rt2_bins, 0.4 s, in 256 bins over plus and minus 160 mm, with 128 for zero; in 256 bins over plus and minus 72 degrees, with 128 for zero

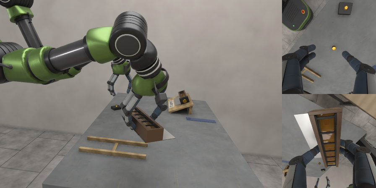R 744 -230 192, -13 21 -97, -87 -50 0, 38, tips 0 -26 145, 12 29 146, -12 29 146. L 599 221 144, 1 0 -100, 76 65 1, 69, tips 0 44 146, 12 -42 147, -12 -43 147. Base. Camera 779 -742 408, -8 96 -27, 99 10 7

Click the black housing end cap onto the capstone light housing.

0 128 128 128 128 128 128 209 128 128 128 128 128 128 128 128 128 105 201 101 128 128 132 113 128 128 128 128 128 128 128 128 128 128 128 128
